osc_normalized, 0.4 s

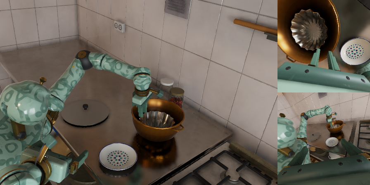R 395 -95 372, 14 94 -30, 98 -17 -9, 110. L 582 424 176, 7 15 -99, -41 -90 -17, 26. Camera 625 -634 881, -6 87 -49, 99 10 7

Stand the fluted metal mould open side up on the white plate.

[0.000, 0.000, 0.000, 0.000, 0.000, 0.000, -1.00, 0.110, -0.048, -0.057, -0.006, 0.016, -0.177, 0.58]
